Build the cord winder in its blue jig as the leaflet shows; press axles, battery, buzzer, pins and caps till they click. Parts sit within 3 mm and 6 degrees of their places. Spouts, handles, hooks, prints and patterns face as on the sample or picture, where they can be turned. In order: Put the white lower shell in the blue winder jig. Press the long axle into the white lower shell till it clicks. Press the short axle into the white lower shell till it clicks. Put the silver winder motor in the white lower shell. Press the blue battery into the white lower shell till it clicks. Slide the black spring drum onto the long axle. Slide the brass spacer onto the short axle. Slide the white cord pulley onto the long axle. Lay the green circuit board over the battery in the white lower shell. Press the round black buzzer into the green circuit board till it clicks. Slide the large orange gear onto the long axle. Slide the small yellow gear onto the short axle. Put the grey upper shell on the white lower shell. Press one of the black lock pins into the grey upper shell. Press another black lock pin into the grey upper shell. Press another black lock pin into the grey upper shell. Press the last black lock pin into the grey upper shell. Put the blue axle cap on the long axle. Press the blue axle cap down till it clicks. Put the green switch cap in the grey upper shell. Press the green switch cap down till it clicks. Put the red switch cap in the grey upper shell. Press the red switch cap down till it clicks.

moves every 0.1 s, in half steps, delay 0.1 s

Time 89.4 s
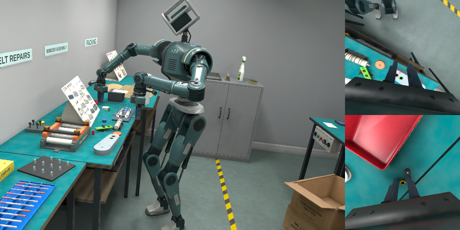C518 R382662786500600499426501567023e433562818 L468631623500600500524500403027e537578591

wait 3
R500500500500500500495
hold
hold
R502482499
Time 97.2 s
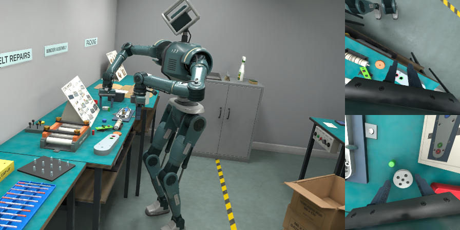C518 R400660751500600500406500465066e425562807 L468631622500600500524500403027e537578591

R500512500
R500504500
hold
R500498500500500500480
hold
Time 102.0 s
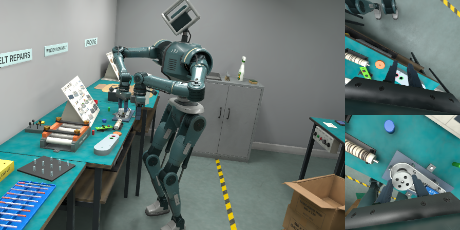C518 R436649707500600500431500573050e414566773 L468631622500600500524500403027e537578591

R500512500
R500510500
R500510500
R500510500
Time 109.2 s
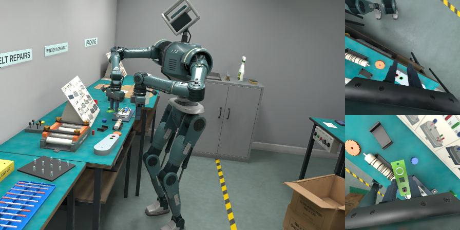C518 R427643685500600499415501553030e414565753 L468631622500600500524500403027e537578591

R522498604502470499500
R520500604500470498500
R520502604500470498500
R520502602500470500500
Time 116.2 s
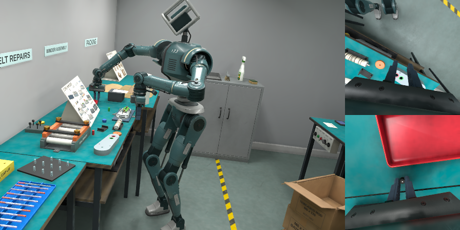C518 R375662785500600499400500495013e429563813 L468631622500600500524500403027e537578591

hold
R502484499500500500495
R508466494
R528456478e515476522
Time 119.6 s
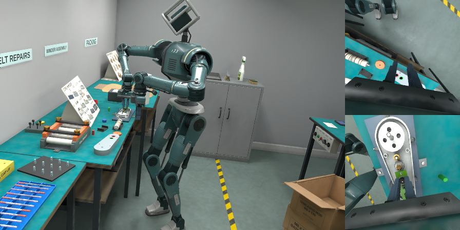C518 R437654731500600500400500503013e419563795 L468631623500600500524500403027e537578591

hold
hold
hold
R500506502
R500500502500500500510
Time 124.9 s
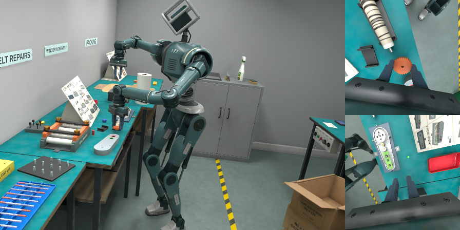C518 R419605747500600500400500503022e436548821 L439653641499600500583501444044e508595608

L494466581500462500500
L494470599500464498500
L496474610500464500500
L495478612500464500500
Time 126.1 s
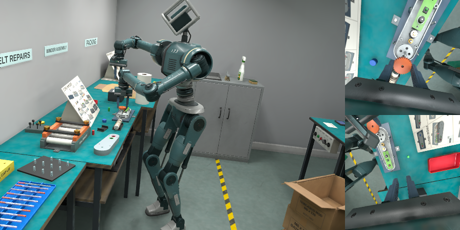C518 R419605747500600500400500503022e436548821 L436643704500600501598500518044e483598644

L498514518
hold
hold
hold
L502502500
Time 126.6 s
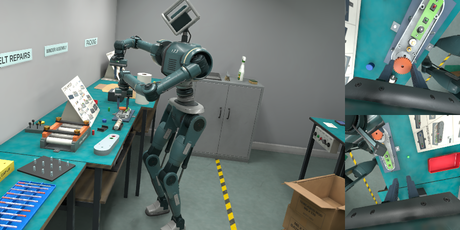C518 R419605747499600500400499503022e436548821 L436645708500600500598500522044e482599649

L502506500502500500500
L502510500
L500512500
L500512500
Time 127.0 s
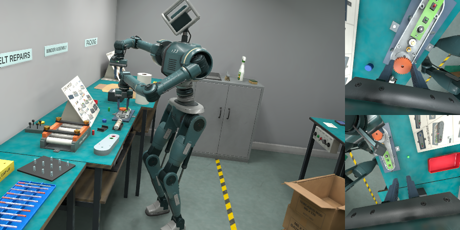C518 R419605747500600500400500503022e436548821 L436647708500600501598500522044e483600648

L500512500
L500512500
L500510500
L500510500
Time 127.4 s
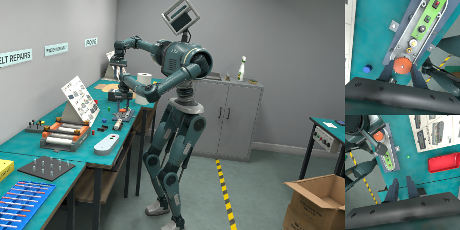C518 R419605747500600500400500503022e436548821 L436650708500600501598500522044e483601648

L500510500
L500512500
L500512500
L500510500
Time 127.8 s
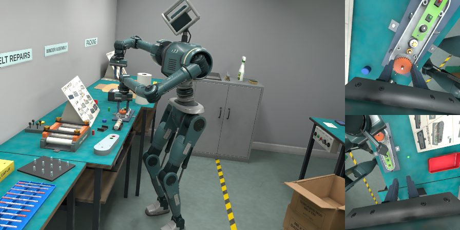C518 R419605747500600500400500503022e436548821 L436652708500600501598500522044e484601649

L500510500
L500508500
hold
L500502500
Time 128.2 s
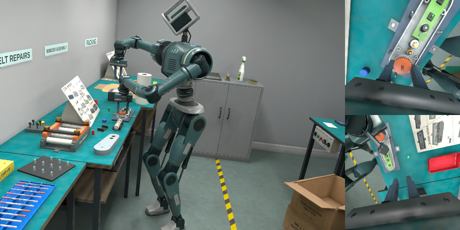C518 R419605747499600500400499503022e436548821 L436654708500600501598500522044e484602649

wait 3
L500500500500500500510
L500500500500500500509
hold
hold
L500496500
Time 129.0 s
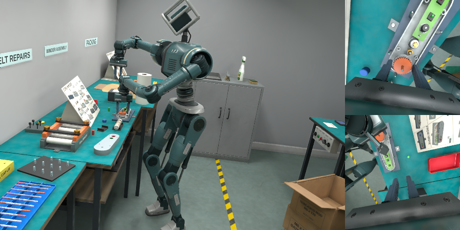C518 R419605747500600500400500503022e436548821 L436654708500600501598500522053e484602649

L500482500
L501466496498500500491
L507458479
L514458460500498500500
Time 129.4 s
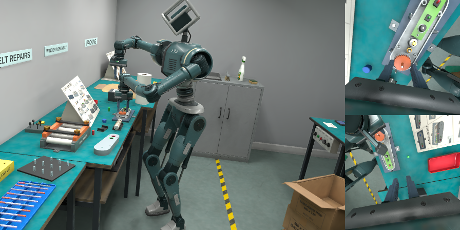C518 R419605747500600500400500503022e436548821 L437649707500600501598500522044e483601648

L525468432
L534480414e538506423
L537488402500498500500e548504415
L539494400e545482408
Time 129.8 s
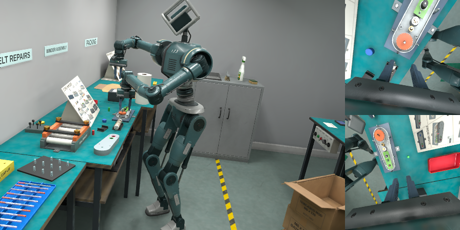C518 R419605747500600500400500503022e436548821 L442643692499600501597501523044e488600636

L539494400e549474409
L538494402500498498500
L538492402500496498500
L539494400
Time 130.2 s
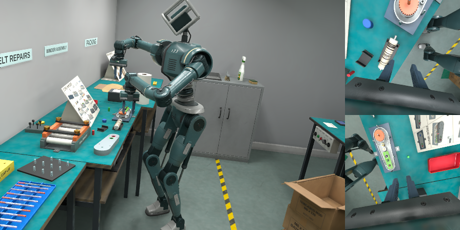C518 R419605747500600500400500503022e436548821 L450641671499600501597501524044e499596617

L539494400498498500500
L538494402
L538494402500498500500
L537494400
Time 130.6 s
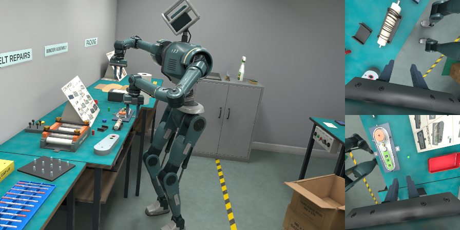C518 R419605747500600500400500503022e436548821 L459640650499600501597501526044e515592603

L539492400500498498500
L538492402
L538494402498498500500
L537496402498496500500
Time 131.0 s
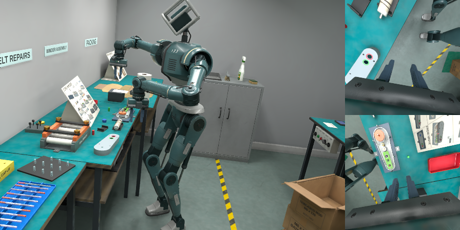C518 R419605747500600500400500503022e436548821 L467638629500600501596500527044e532585594

L535504408e567480488
L532514419
L522524446
L511528472
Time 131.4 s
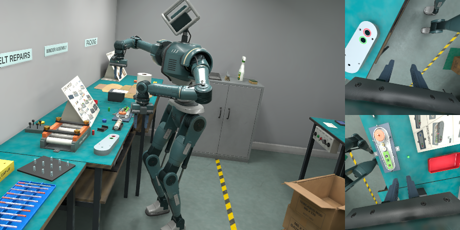C518 R419605747500600500400500503022e436549821 L474640611500600500596500529044e546580591

L504520491
hold
hold
hold
B500501498
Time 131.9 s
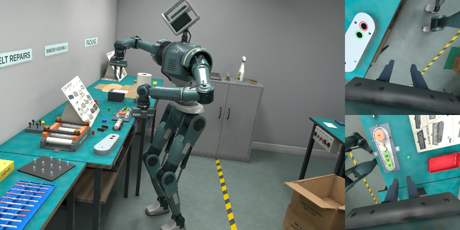C518 R419605747499600500400499503022e436548821 L475643609500600500596500529044e548580591

B499503494
B499505488
B498508480
B497511473
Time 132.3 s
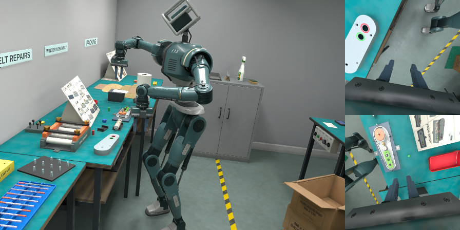C518 R420605749499600500400499505022e438548821 L473643609500600500596500526044e547580590

B496514467
B496516461
B496519455
B496521449
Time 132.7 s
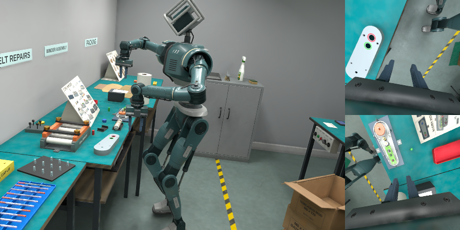C518 R428605755499600500401499515022e452548825 L466643611500600500599500516044e538580585

B495523443
B495525438
B494528434
B494530429
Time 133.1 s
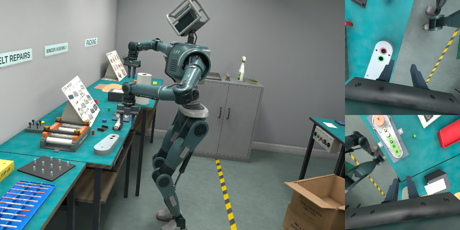C518 R441605764499600500405499532022e476548829 L454643615500600500600500499044e521580577

B494531425
B494532422
B494533420
B493534418
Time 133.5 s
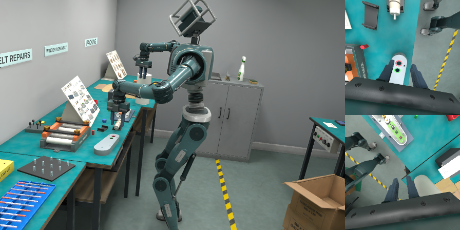C518 R461605771499600500415500552022e508548827 L441643623500600500597500477044e498580572

B493535416
B493536414
B494536413
B494536413
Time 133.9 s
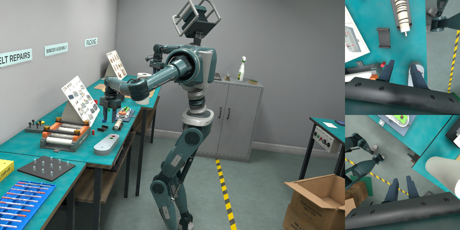C518 R485605774499600500431499572022e544548816 L428643636500600500588500453044e471580571

B494536414
B493535415
B493534416
B493534418
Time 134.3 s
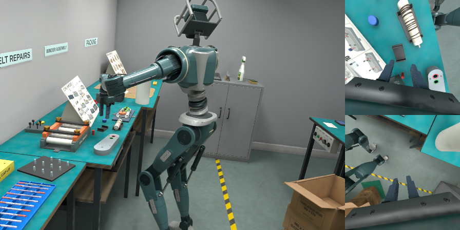C518 R508605771499600500451499587022e577548797 L419643651500600500574500432044e444580578

B494533421
B494532424
B494530428
B494528432
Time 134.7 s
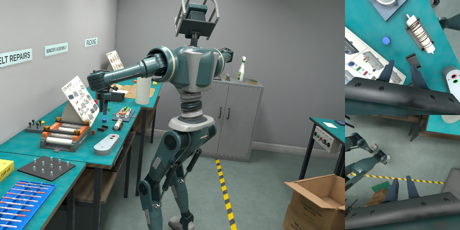C518 R529605763500600500472499596022e601548772 L414643667500600500556500417044e421580591

B495526436
B495524441
B495522446
B495520452
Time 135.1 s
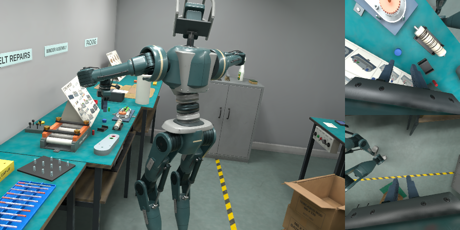C518 R543605753500600501491499600022e617548748 L413643681500600500540500408044e405580604

B496517458
B497515464
B497512471
B498509477
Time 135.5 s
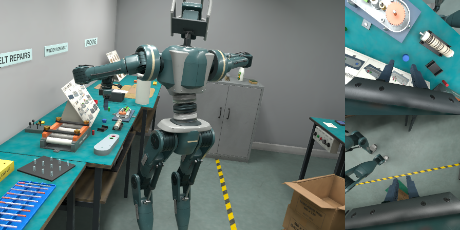C518 R552605746500600501503499600022e624548730 L413643689500600500529500404044e396580615

B498506484
B499504491
hold
hold
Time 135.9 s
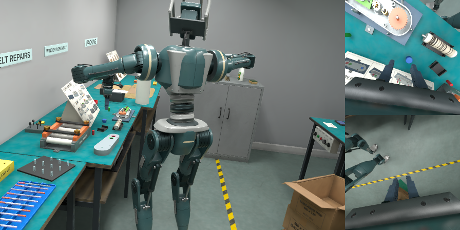C518 R554605743500600501507499600022e627548723 L414643692500600500525500403044e393580620

hold
hold
hold
L486486488500498500500
L473468477500494500500
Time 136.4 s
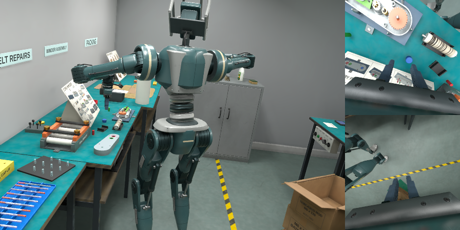C518 R554605743500600501507500600022e627548723 L414643692500600500525500403044e393580620

L455450464500492500500
L445440458500490500500
L438434452500490500500
L437432447500488500500
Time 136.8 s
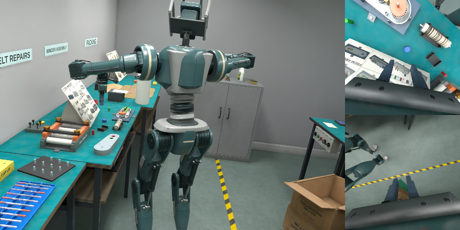C518 R554605743500600500507500600022e627548723 L405634685500600500530500405044e392572611

L437432445500488500500
L435432447500488500500
L433434446498488500500
L434438443498486500500
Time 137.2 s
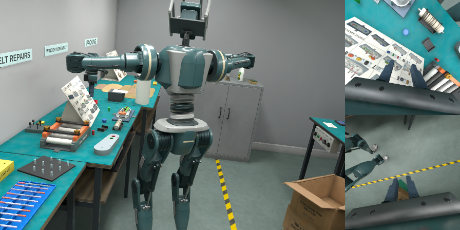C518 R554605743500600500507500600022e627548723 L391619674500600501538501408044e393561598

L434442441500486500500
L431446438500484500500
L427452435500482500500
L426462432500482500500
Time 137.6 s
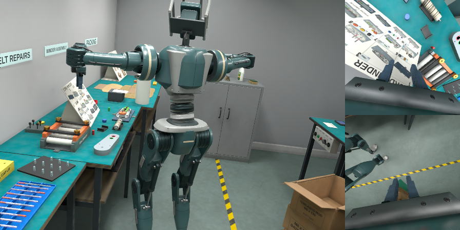C518 R554605743500600500507500600022e627548723 L377607661500600500548500412044e396553588

L425476428500480500500
L423492428498480500500
L425514428498478500500
L426534432500478502500
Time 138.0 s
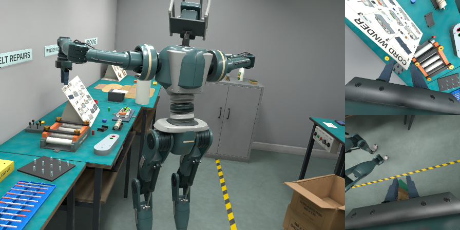C518 R554605743500600501507500600022e627548723 L361601646501600500560500420044e400548582

L430554440500480502500
L436568451500484502500
L444582468500490500500
L453592482500498500500
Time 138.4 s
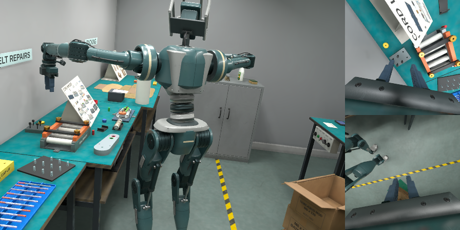C518 R554605743500600501507500600022e627548723 L346612633501600500571500429044e400548581

L460598503500508502500
L466598522500520502500
L473590541500530502500
L479580551500534502500
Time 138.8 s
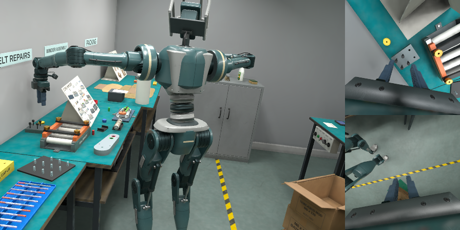C518 R554605743500600501507499600022e627548723 L337632633501600500567500426044e396556590

L482572555500536500500
L485568554500538500500e489550569
L488566550500536500500
L489562547500530502500
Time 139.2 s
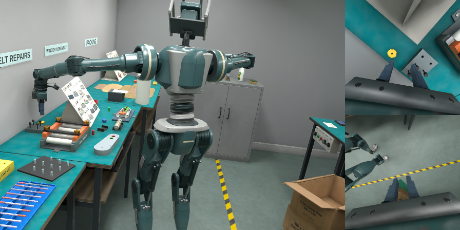C518 R554605743500600501507499600022e627548723 L334648644501600500546500411044e392568604

L494554532500522502500
L498540518500512500500
L499522506500504500500
hold
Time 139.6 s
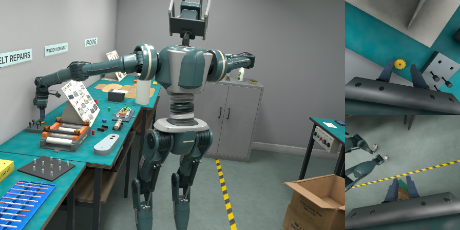C518 R554605743500600500507500600022e627548723 L332659651501600500530500405044e392576615

hold
hold
L494508501
L489514501501500502500
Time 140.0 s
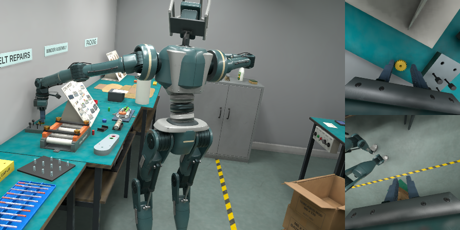C518 R554605743500600501507500600022e627548723 L332660651501600500530500405044e392577616

L493518504
L496516501
L498510500
L500504500
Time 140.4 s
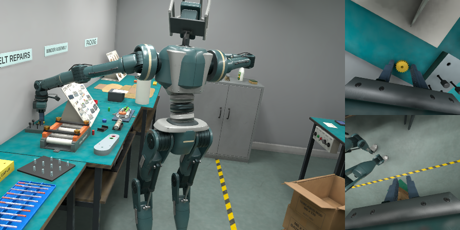C518 R554605743500600501507500600022e627548723 L330664651500600501530501405044e393580620

hold
L500500500500500500480
hold
hold
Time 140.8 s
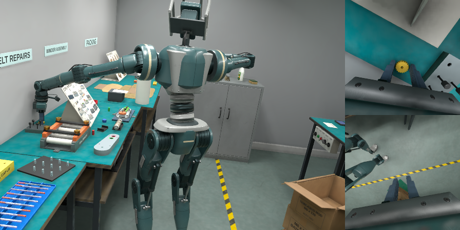C518 R554605743500600501507500600022e627548723 L330664651500600501530501405035e393580620

hold
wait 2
L500480500498498500492
L502458499499494498500
L507434496500486498500
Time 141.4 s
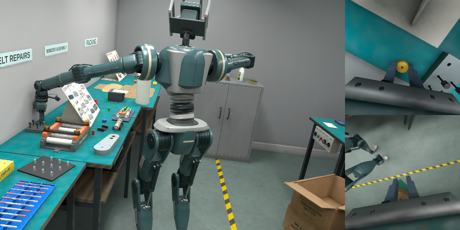C518 R554605743500600500507500600022e627548723 L330663651500600500530500405030e393579620

L512420493500476500500
L515412491500468500500
L518412492500462500500
L520410495500462500500
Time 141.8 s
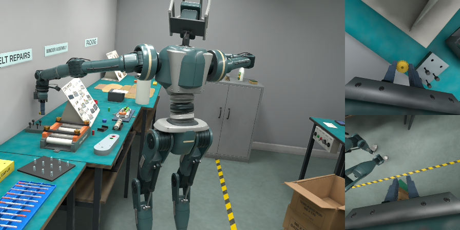C518 R554605743500600500507500600022e627548723 L332647650500600500545500411030e391570608

L521410497500462498500
L524408504500462498500
L527406509500462500500
L535404519500466500500
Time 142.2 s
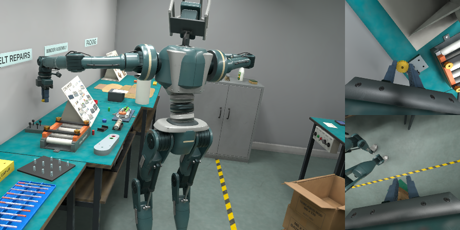C518 R554605743500600500507500600022e627548723 L337627650500600500568500427030e392562599

L542406531500468498500
L550416547500474498500
L558430558500478500500
L568452568500482500500
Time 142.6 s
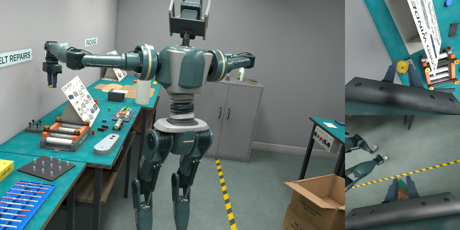C518 R554605743500600501507499600022e627548723 L345607656500600500583500444030e393558597

L574472574500486500500
L578494575499490498500
L581510573500492498500
L582522570500492498500
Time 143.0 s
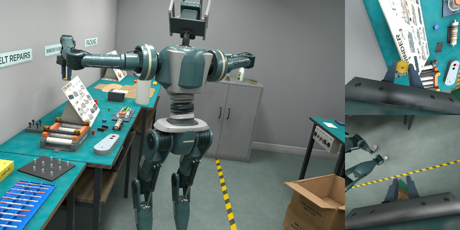C518 R554605743500600501507499600022e627548723 L361600671500600500589500453030e391560603

L582530568500492500500
L583538566500494500500e495514544
L581544563500494500500
L582544559
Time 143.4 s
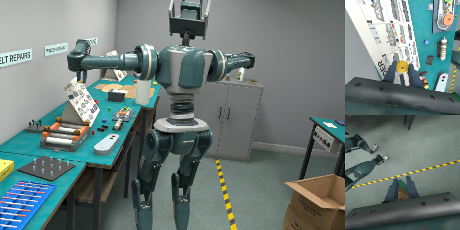C518 R554605743500600501507499600022e627548723 L378606685500600500591500458030e390563612

L583548557500496498500
L581550555502494499500
L582552553500494500500
L583554549500496500500
